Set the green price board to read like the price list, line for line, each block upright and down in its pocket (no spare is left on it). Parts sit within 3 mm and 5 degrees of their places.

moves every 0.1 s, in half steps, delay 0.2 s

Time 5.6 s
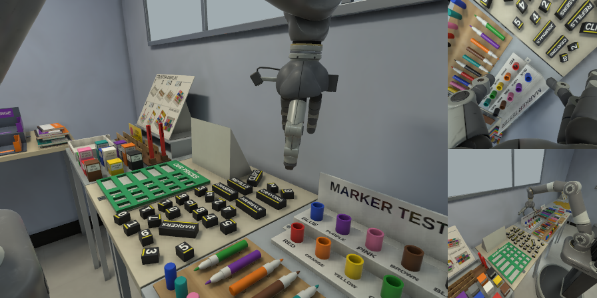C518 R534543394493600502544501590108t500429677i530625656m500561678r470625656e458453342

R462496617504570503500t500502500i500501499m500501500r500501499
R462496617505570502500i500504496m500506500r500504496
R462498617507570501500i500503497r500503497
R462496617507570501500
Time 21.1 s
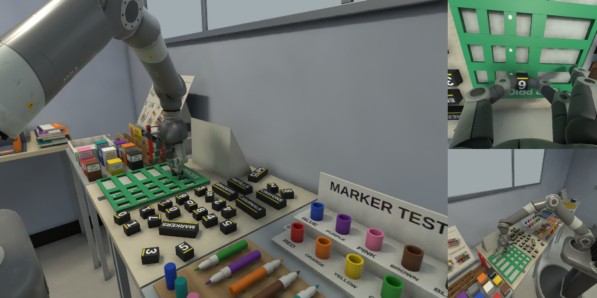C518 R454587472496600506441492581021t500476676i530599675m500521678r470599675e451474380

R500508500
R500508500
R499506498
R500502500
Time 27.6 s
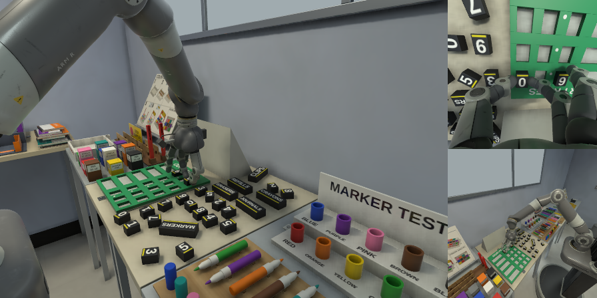C518 R469589454495600507441491580021t500476675i530594676m500521678r470595677e458467367

hold
Rt500504499m500493498
R500500500t500501500m500498500
R500502500t500499500m500501500
Rt500498500m500502500
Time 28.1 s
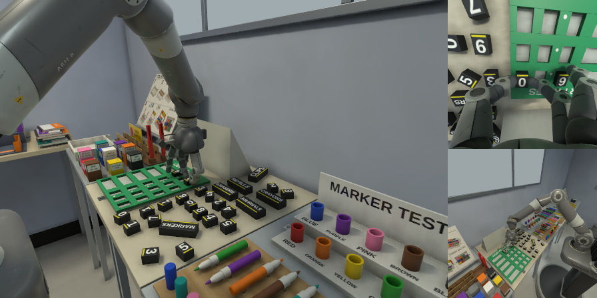C518 R469589454495600507441491580022t500476676i530594676m500521678r470595677e458467367

Rt500496500m500503500
R500494500t500495500m500504500
R499488498t500494500i500514493m500506500r500515492
R496474493i500517491m500505500r500520488
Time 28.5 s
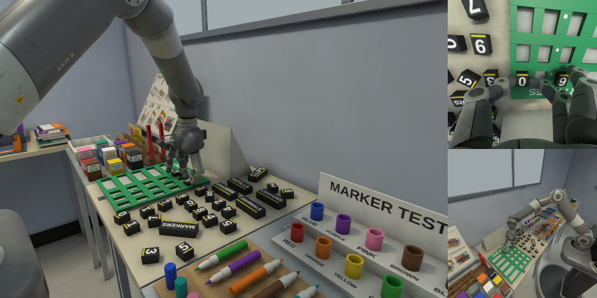C518 R469589454495600507441491580029t500473676i530594676m500525678r470595677e458467367

R492466484i500517490r500521487
R482474462500498500500i500516489m500502500r500516489
R472492438i500513490r500511491
R462500418498498501500i500510492r500507494
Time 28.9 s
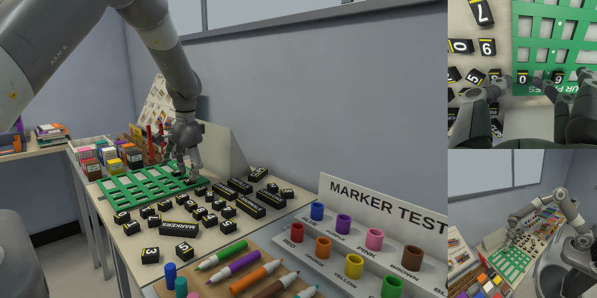C518 R467583450495600507440491580038t500468676i530614665m500529678r470617663e456462362

R455500409498498501500i500506495
R453500405498496501500
R453500405
R455500404498498501500
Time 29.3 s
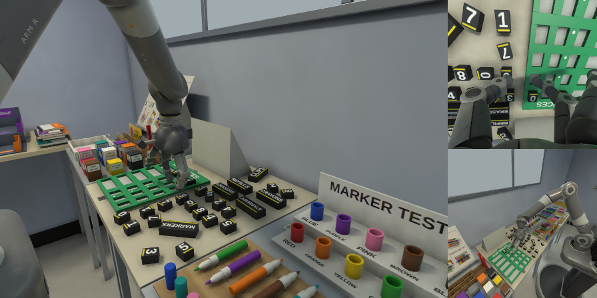C518 R457583430495600507439491579038t500468676i530624657m500530678r470624657e449452350

R456500406498498501500
R456500406497496499500
R455500409
R461500421498498501500
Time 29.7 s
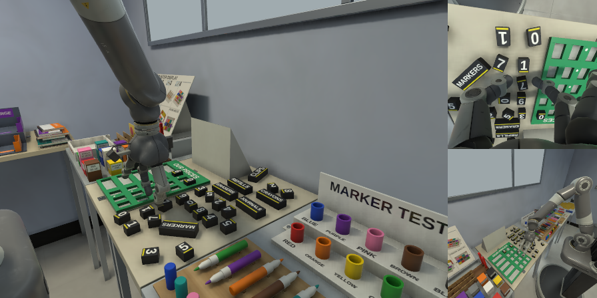C518 R447583409495600507437492577038t500468676i530625657m500530678r470625657e437443337

R470500439
R482510462
R490518480
R496512493
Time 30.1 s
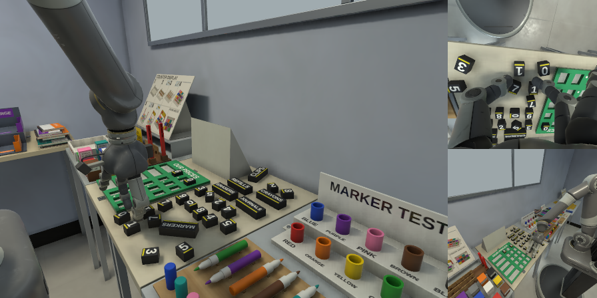C518 R440584395496600507436492577038t500468676i530625657m500530678r470625657e427439330

hold
R499500498
hold
R501502502t500504500m500495500
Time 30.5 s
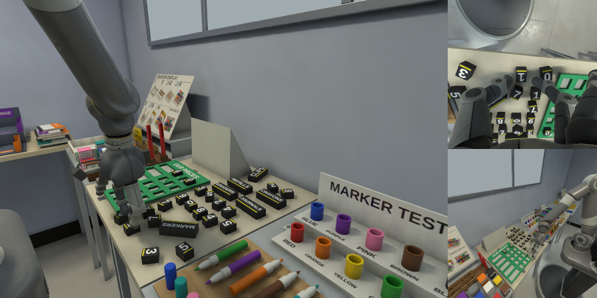C518 R440586394495600506436492577038t500468676i530625657m500530678r470625657e428439331

R501514502t500505500m500494500
R500528500500498500500
R500526500t500505500m500494500
R500516500t500504500m500494500
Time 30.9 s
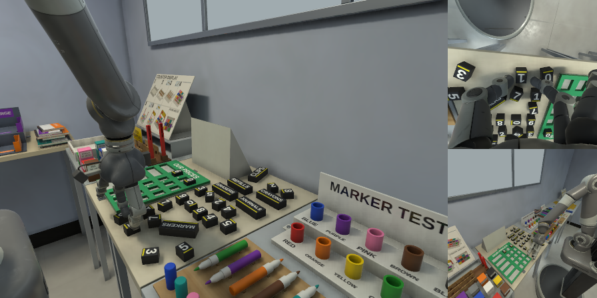C518 R440589394495600506436492577030t500472676i530625657m500525678r470625657e431440333

R499508498t500504500m500494500
Rt500501500m500499499
Rt500502499i500499501m500495498r500499501
R500498500t500505498i500493506m500491496r500494505
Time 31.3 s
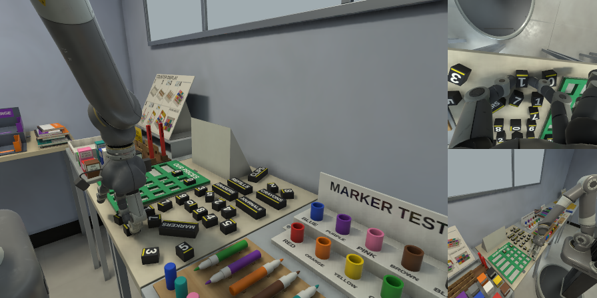C518 R440591394495600506436492576023t500475676i530625657m500521679r470625657e434441334

R500486500m500490497r500493506
R501470502i500492506r500493506
R500458513i500492506r500492506
R501456529500502500500i500492506r500492506
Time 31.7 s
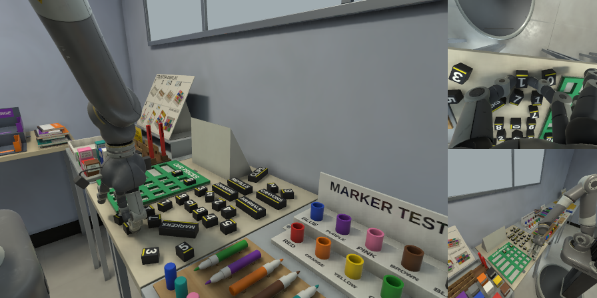C518 R440588394495600506436492576021t500475675i530618663m500520678r470618662e430440332

R504470552i500492505r500492506
R505486574i500492505r500492505
R508498593498502501500i500492505r500493504
R508500606500504500500i500492505r500496502
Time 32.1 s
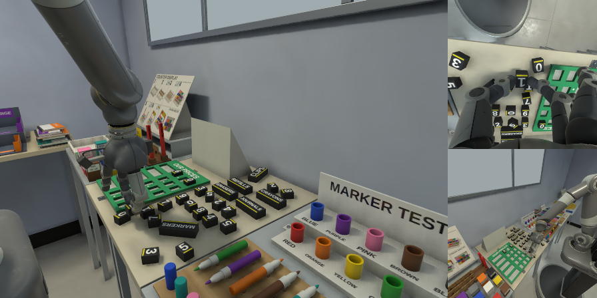C518 R441581405495600506437492577021t500475675i530608669m500520678r470609669e431441334

R506500612i500492505m500492497r500495503
R505500610502502499500i500494503r500494503
R507500609502504499500
R507500609
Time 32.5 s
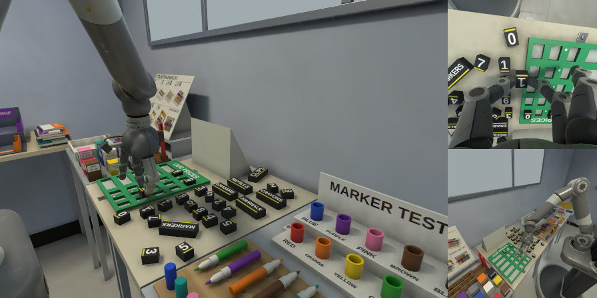C518 R442581429495600505438493578021t500475675i530599675m500520678r470602673e442449350

R507500609502502499500i500498501r500496501
R506500607502502499500
R506510589503504501500i500497501r500497501
R505520570
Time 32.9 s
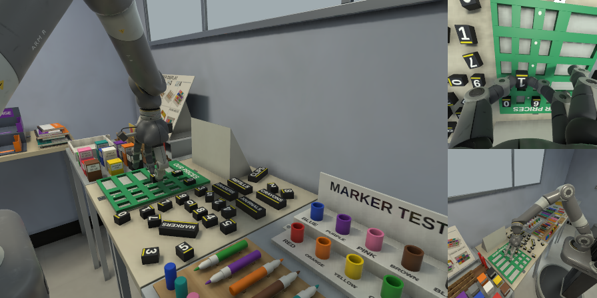C518 R444581454495600505440493580021t500475675i530596676m500520678r470596675e447460366

R505524545
R501522524
R500512509
hold
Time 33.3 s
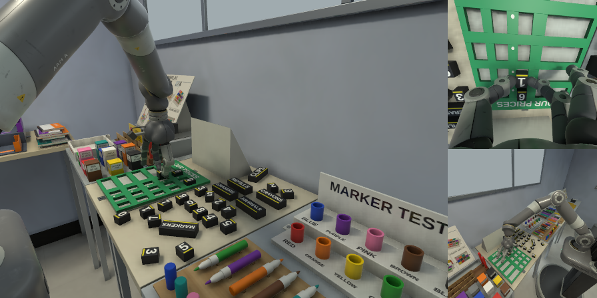C518 R444586465495600506441492581021t500475675i530594677m500520678r470595676e448468375

hold
hold
R500502500
R499504498499500498500
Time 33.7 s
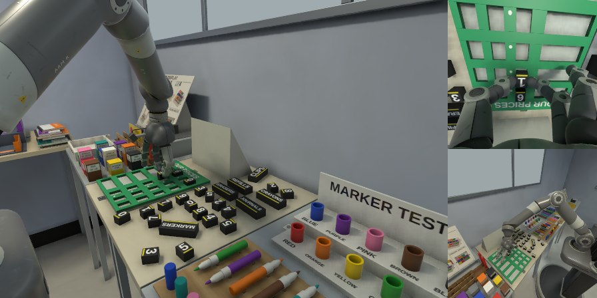C518 R444587465495600506441492581021t500475675i530594677m500520678r470595676e448468375

R499506498
R500506500
R500506500
R500506500
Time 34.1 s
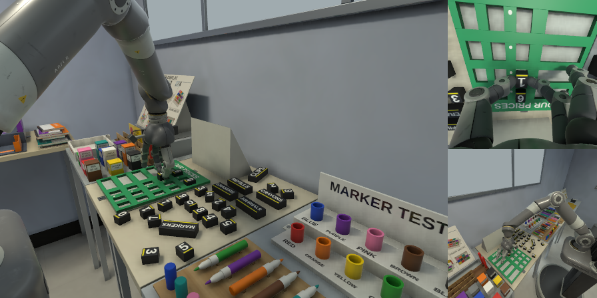C518 R444588465496600506441493581021t500475675i530594677m500520678r470595676e448468376

hold
R500502500
hold
hold
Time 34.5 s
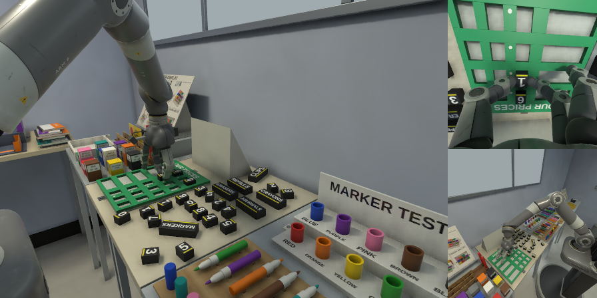C518 R444589465496600506441493581021t500475675i530594677m500520678r470595676e448469376

Rt500504499m500494499
R500502500t500501500m500498500
Rt500499500m500501500
R500500500t500498500m500502499
R500494500t500496500m500503499e509502495
